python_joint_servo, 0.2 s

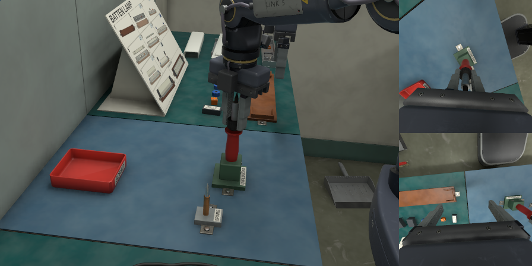R joints 22 5 -5 100 -19 66 -20, 360 -428 183, 0 0 -100, 0 100 0, 110. L joints -52 63 -9 58 -6 74 105, 449 -194 140, 0 0 -100, -84 54 0, 25. Torso joints 471. Base. Camera 432 561 524, 10 -87 -48, -99 -13 4
right.servo_j([0.378, 0.094, -0.090, 1.752, -0.331, 1.153, -0.355])
right.gripper.move(0.110)
left.servo_j([-0.899, 1.094, -0.161, 1.012, -0.098, 1.292, 1.841])
left.gripper.move(0.025)
torso.move(0.471)
base.move(0.000, 0.000, 0.000)

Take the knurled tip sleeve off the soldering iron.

right.servo_j([0.378, 0.094, -0.090, 1.753, -0.331, 1.151, -0.355])
left.servo_j([-0.949, 1.099, -0.268, 1.008, -0.004, 1.299, 2.281])
left.gripper.move(0.000)
